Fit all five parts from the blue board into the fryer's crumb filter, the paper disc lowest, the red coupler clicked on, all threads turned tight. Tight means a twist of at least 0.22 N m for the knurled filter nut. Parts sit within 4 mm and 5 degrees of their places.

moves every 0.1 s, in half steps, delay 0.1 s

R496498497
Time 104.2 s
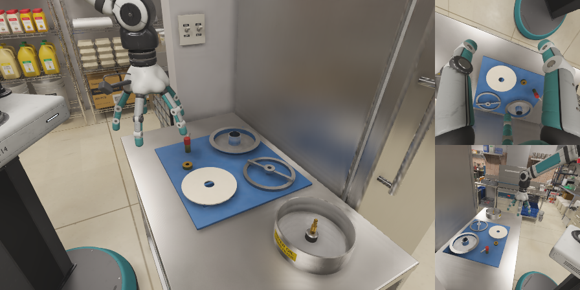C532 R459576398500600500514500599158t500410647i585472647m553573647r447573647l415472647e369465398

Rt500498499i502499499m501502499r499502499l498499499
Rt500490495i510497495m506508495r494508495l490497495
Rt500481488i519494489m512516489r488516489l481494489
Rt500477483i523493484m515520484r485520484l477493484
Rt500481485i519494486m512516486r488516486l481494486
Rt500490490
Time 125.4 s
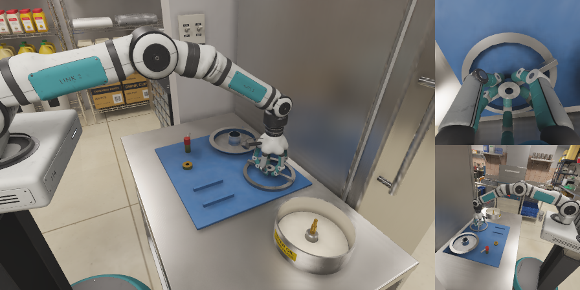C532 R547643437500600499561500579038t500477646i524492648m517524647r484523647l478492648e463533401

Rt500524486i465512477m477469477r522470477l533512477
R498494497i466512477l532512477
R499478494500494500500m477471478
R501458486500488500500l531512478
R509436467502482499500
R514424447502476499500i466510477m478469477r524472477l531513478
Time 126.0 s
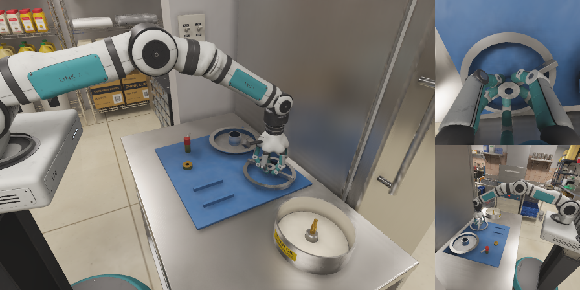C532 R547640436500600499558501582033t500479646i523493647m516522647r484520647l479491647e463530400

R517426428500474500500
R520438418500474500500
R521452410500474500500
R523460407500472500500
R523472402500472500500
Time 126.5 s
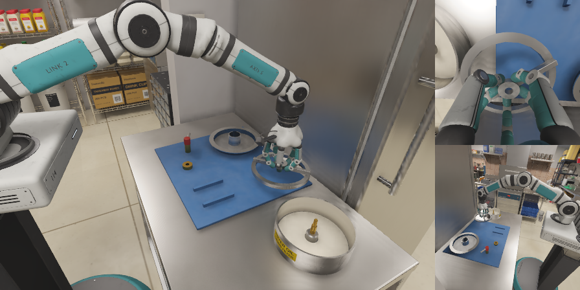C532 R552624417500600500537500593033t500479646i523493647m516522648r484520647l479492647e463518390

R525480401500474500500
R524484399500474500500i466509478m477469476r524472477l530513479
R524488399500474500500
R524492399500474500500
R525496401500474500500
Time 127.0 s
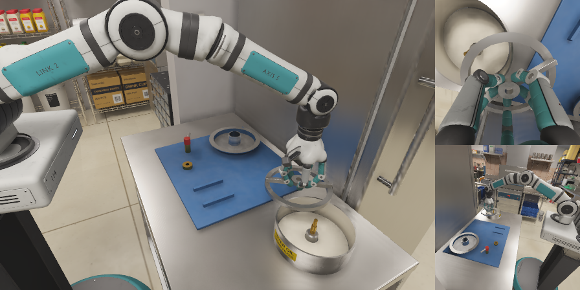C532 R559620390500600500512500599033t500479646i523492647m516521648r484521647l479492647e465517377

R522506408500474500500
R519514420499474498500
R512524447499480498500
R503526473499486498500
R500516491i466510477m475470475l530511479
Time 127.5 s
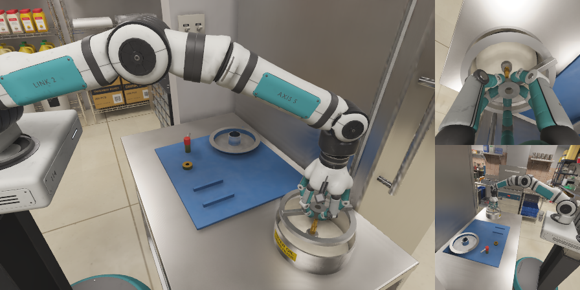C532 R565623368500600501489499599033t500479646i523492647m517521648r485521647l479492647e469525367

R499502498500498500500
hold
hold
hold
hold
R496494500
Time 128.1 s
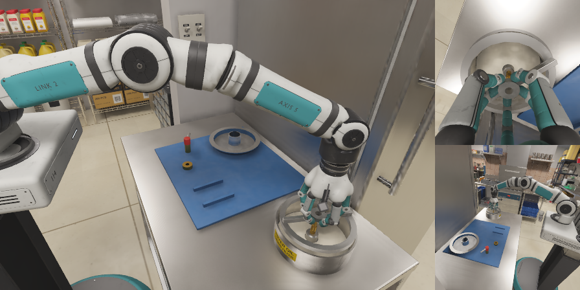C532 R565626367500600500485500599033t500479646i523492647m516521648r484520647l479492647e469527366

R497494502
Rm476469474l529512480
hold
hold
R497496499
R497500499
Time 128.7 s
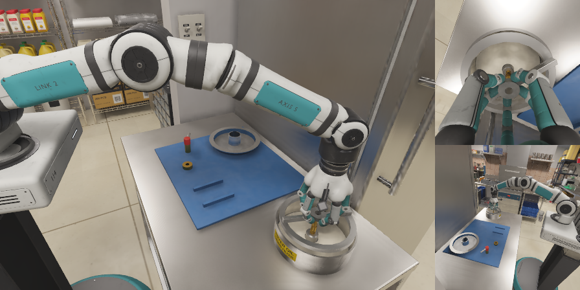C532 R565626367500600500485500599033t500479646i523492647m516521648r484520647l479492647e469527366

R497506499
R497506499
R497506499
R497506499
R497508499
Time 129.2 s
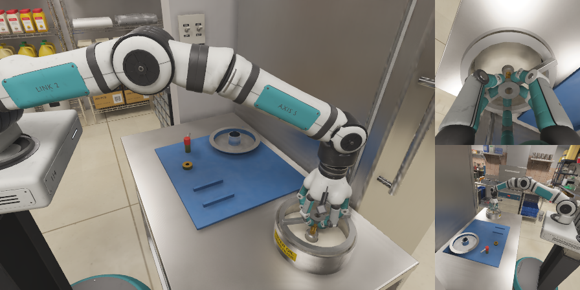C532 R565629367500600500485500599033t500479646i523492647m516521648r484520647l479492647e470528366

R497506499
R496506500m475469473r524473477l529511481
R497504499
R497506499
R497506499
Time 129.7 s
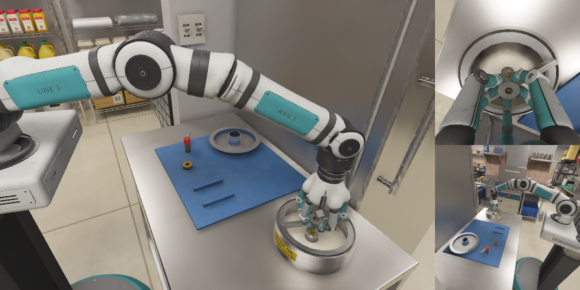C532 R565632368500600500485500599033t500479646i523492647m516521648r484521647l479492647e470530366

R497506499
R497506499
R497506499
R497506499
R497506499
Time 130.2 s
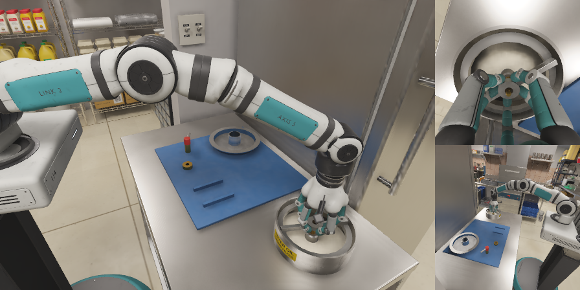C532 R565635368500600500485500599033t500479646i523492647m516521648r484521647l479492647e471532366

R497506499
R497506499
R497506499i466511478l528511482
R497506499
R497506499
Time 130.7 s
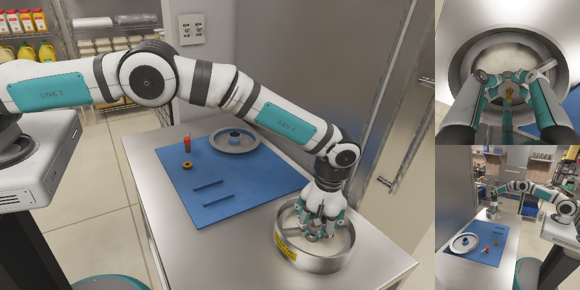C532 R565638368500600500485500599033t500479646i523492647m516521648r484521647l479492647e471534366

R497506499
R497506499
R497506499
R497506499
R497506499t500516492i476507487m482478484r517481487l519508490
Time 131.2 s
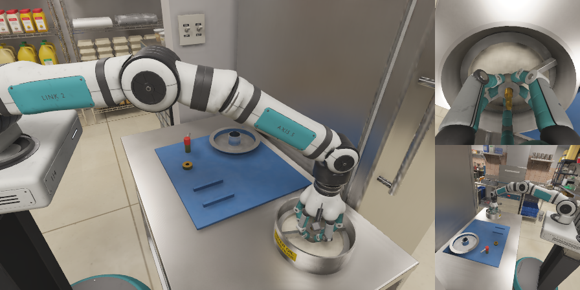C532 R565642368500600500485500599033t500479646i523492647m516521648r484521647l479492647e471536366

R497502499t500504498i494502498m495494497r504495498l505502498
Rt500499500i501500500m500500501r500501500l499500500
Rm501500500
Rt500500499m500500499r500500499l500500499
Rt500499499i501500499m500500499r500500499l500500499
Rt500497499i503499499m502502499r499502499l497499499
Rt500492500i507498499m503505499r497505499l492499499
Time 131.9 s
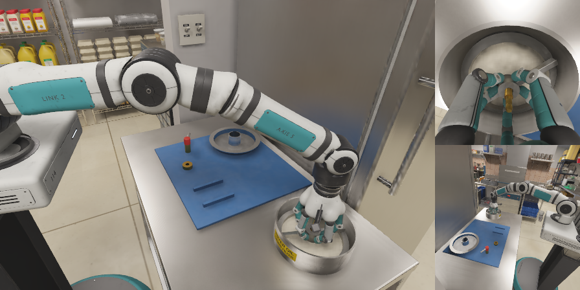C532 R565642368500600500486500599038t500476646i525491648m518524648r483523648l477491647e472538366

Rt500491500i509498499m504506498r496507499l489498499
Rt500494501i506499500m502503499r498504500l493499500
Ri502500500m499500500r500501500
Rl500501500
Ri499500500m499499500l501501500
hold
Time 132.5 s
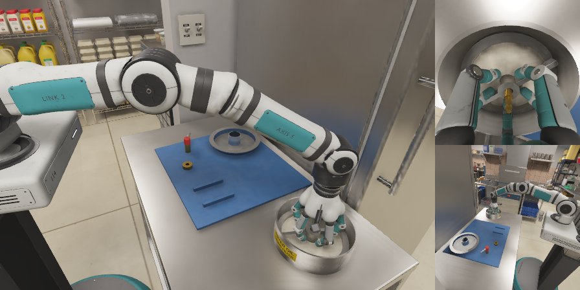C532 R565642368500600500485500599050t500467647i532490647m519527647r480527647l468489646e472538366

hold
R497478499t500499500l499500501
R497454499i501500500
R496428500l499500500
R491418505500496500500
R475428521500488500500
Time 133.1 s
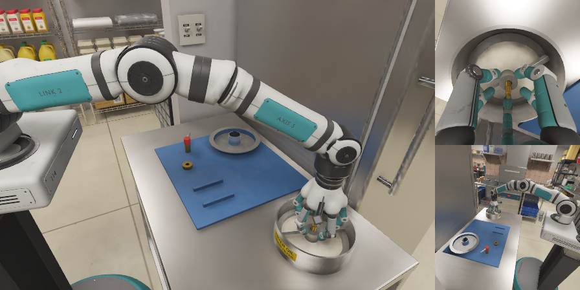C532 R565634368500600500486500599051t500466647i532490647m519527646r480527646l467490647e470531366

R454452537498478501500
R436476554498474501500
R423494564500474500500
R418504567500474500500
R418508567501474502500
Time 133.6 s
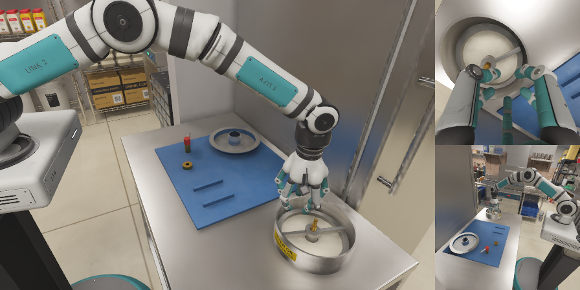C532 R552623379500600500467500594051t500466647i533490647m519527646r480527646l468490646e463510372

R421510567501474502500
R421512567500476500500
R421512567500476500500
R418512567501474502500
R420512566501474502500
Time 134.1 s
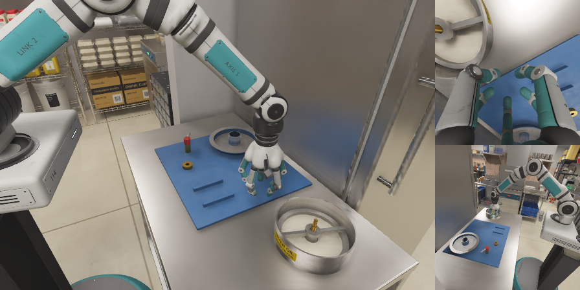C532 R530626398501600499446501584051t500466647i533490647m520527646r480527646l468490646e454498381

R420512566501474502500
R421512567500474500500
R421512567500474500500
R420510566503476501500
R419512564503476501500
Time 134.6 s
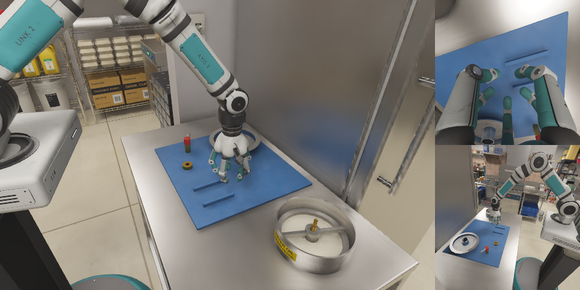C532 R509630417500600499427501568051t500466647i533490647m520527646r480527646l468490646e445492391

R422512565500474500500
R420512566500474500500
R420512566501474502500
R422512565501474502500
R425514563501474502500
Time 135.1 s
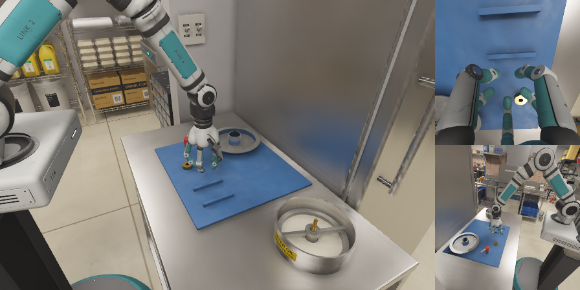C532 R487634435500600499412501548051t500466647i533490647m520527646r480527646l468490646e437489401

R431516557501476502500
R449518540502480499500
R469520522502486499500
R486512508
R497502502501498502500
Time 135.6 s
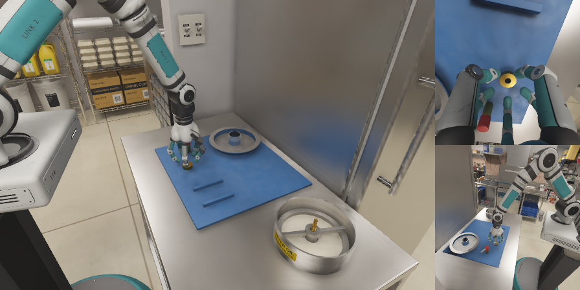C532 R472639449501600500405501530051t500466647i533490647m520527646r480527646l468490646e431491411

hold
hold
hold
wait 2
R500498496
hold
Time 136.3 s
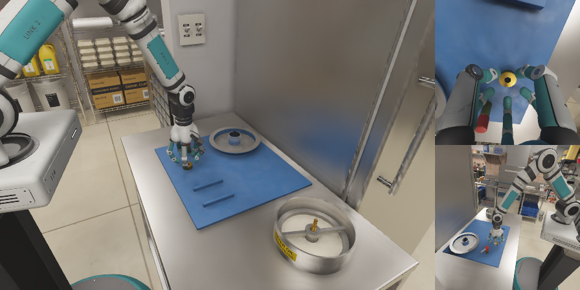C532 R471640449500600500404500529051t500466647i533490647m520527646r480527646l468490646e432491411

hold
R499498498
hold
R499504498
R498512497
R498518497t500504500i496501500m498498500r502497500l503501500
R499522498t500508500i493502500m496495500r504494500l506502500
